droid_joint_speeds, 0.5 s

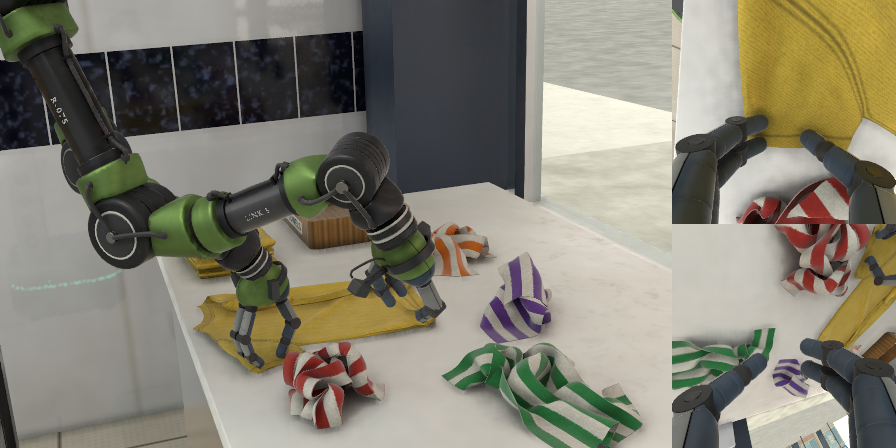R joints 41 18 95 13 -85 -144, 530 -484 183, 25 51 -82, -46 81 37, 30, tips 0 -25 145, 12 23 146, -12 23 146. L joints -62 21 66 -37 -77 -94, 382 -227 20, -2 -8 -100, 96 29 -5, 30, tips 0 24 145, 12 -23 147, -12 -23 147. Torso joints 721. Base. Camera 135 -1486 644, 27 91 -30, 95 -30 -5

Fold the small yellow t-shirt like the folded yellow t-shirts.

[0.00, 0.00, 0.00, 0.00, 0.00, 0.00, 0.76, 0.000, 0.000, 0.000, 0.000, 0.000, 0.000, 0.000, 0.000, 0.000, 0.00, 0.00, 0.00, 0.00, 0.00, 0.00, 0.76, 0.000, 0.000, 0.000, 0.000, 0.000, 0.000, 0.000, 0.000, 0.000, 0.000, 0.000, 0.000, 0.000]
